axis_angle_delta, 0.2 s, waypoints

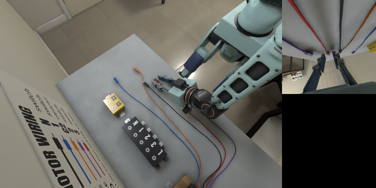R 433 -109 26, 1 -82 -57, 100 1 0, 30. Camera 691 84 620, -24 -31 -92, -76 65 -2

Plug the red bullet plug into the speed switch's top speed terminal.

position: 0.0 0.0 -0.6; rotation: 0.74 -0.33 0.58 0.2
